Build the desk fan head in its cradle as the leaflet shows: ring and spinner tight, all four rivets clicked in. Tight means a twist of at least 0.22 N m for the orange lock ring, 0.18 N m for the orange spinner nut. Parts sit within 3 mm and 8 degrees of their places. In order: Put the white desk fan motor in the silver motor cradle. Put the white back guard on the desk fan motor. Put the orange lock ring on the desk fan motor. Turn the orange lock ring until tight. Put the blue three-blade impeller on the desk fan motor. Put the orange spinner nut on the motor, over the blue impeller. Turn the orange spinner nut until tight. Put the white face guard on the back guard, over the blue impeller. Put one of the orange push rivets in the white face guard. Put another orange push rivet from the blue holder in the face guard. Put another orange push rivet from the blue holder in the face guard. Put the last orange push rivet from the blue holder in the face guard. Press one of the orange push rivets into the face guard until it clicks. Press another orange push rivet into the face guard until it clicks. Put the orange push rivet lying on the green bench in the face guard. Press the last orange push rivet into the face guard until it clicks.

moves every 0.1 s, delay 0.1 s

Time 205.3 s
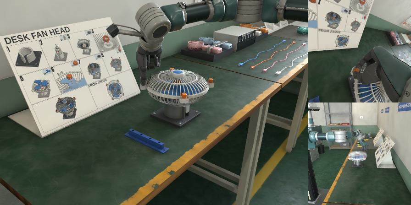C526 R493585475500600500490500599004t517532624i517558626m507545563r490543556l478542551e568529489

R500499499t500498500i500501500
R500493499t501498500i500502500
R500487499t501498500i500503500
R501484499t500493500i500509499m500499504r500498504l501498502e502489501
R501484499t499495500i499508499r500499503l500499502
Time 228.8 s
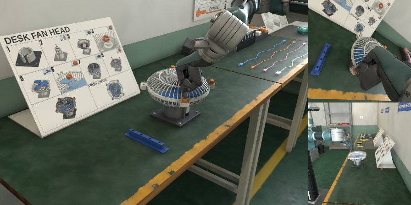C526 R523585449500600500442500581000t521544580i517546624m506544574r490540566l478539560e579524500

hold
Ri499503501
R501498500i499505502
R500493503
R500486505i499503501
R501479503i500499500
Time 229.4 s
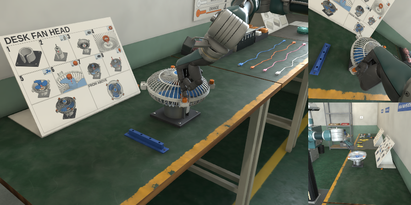C526 R523582451500600500442500581000t521544580i517551626m506544574r490540566l478539560e580522501

R508476510501500499500i500497499
R518475523
R528482535e543490530
R534493543i500499500e553495532
R537503545e560503532
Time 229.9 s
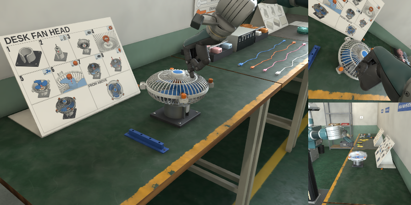C526 R532572463500600500442500581000t521544580i517549625m506544574r490540566l478539560e597516511

R536508544e561508526
R527513534e550508518
R516520519
R506517506
R501508501
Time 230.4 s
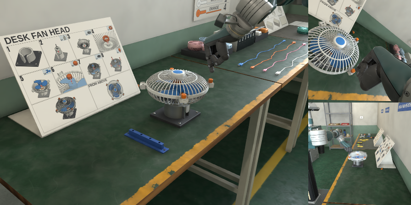C526 R547580481501600500442500581000t521544580i517547624m506544574r490540566l478539560e618521520

R500501499
hold
hold
R500501499
R499503499
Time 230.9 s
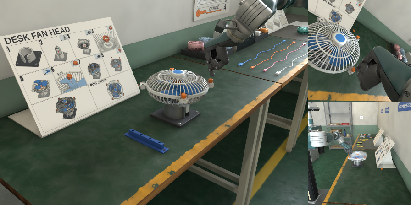C526 R547581481501600500442500581000t521544580i517547624m506544574r490540566l478539560e618522520

R499504499
R499504499
R501503499
R503503499
R504504499
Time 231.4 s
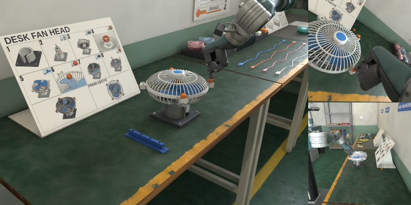C526 R547583481501600500442500581000t521544580i517547624m506544574r490540566l478539560e618523520

R503505499
R503505499
R503505499
R502506498i500502501
R501506498
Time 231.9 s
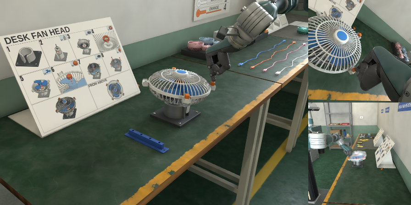C526 R549585481500600501442500581000t521544580i518546624m506544574r490540566l478539560e619524520

R500507498
R500500499500500500500i499503501
R500499498
Ri499504501
hold
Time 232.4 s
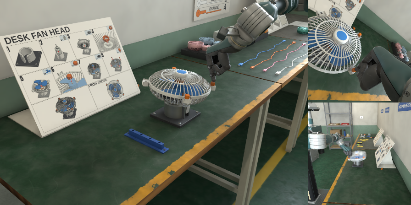C526 R549585481500600500442500581000t521544580i517547624m506544574r490540566l478539560e619525520

hold
Ri499504501
Ri499505502
R497496498500499499500
R494491497i499504501
R493484498i500499500
R494478500500498501500i500499500
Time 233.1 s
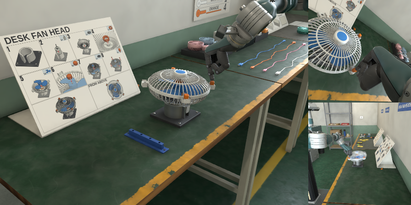C526 R547583481501600500441500581000t521544580i517551625m506544574r490540566l478539560e618523520

R485475510500489501500i500497499
R472476521500479500500
R461486530500471500500e519497503
R455497534500466500500e512502502
R454505536500465500500
